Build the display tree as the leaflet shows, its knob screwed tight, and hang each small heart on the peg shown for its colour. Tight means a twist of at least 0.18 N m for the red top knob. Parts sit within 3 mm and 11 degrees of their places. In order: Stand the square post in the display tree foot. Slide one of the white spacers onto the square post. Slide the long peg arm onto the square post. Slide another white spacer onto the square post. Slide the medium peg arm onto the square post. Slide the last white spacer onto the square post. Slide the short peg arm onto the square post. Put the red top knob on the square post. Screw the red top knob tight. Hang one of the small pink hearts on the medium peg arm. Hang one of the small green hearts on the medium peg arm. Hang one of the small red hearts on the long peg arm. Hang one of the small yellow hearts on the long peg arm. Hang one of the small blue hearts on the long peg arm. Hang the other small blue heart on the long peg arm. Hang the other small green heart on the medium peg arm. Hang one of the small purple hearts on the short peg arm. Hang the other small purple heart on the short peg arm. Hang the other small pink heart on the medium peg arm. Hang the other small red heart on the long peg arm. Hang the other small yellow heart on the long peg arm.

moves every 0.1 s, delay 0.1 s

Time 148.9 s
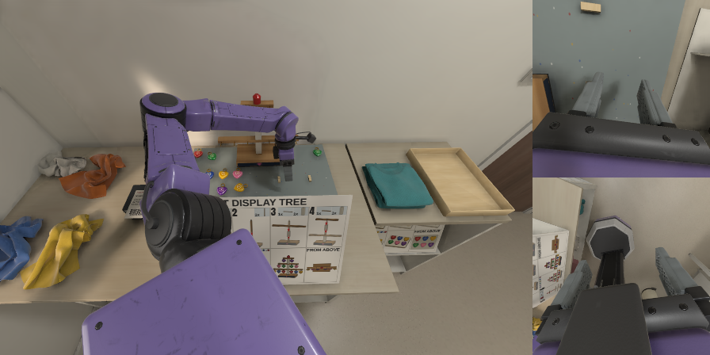C552 R597584237500600500554500416094e574516157 L521655374514598483489485402056e440577348 E557552

L434501520509529501500
L427503522510532502500e461531467
L426504523510533503500
L426506523509534504500
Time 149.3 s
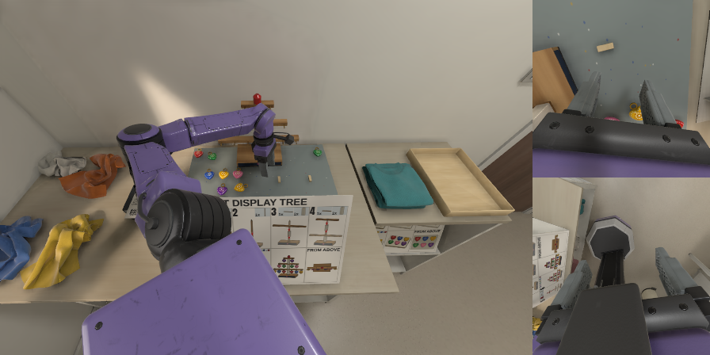C552 R597584237500600500554500416094e575516157 L499656381510599490456495410056e427589337 E557552

L428508523509535505500
L436513521509535505500
L448517517508533505500
L467514511505523504500
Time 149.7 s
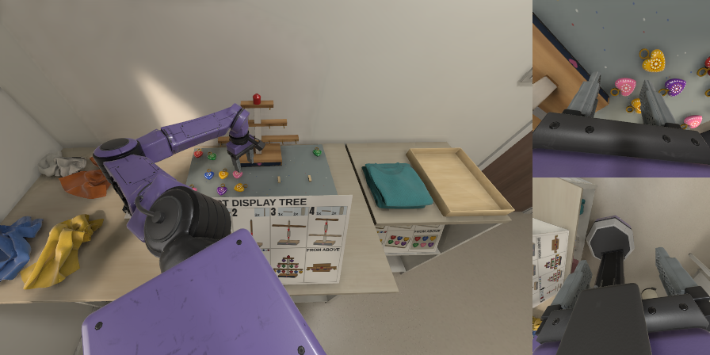C552 R597584237500600500554500416094e575516157 L477660388503600498425501434056e419590329 E557552

L484508505503513503500
hold
hold
hold
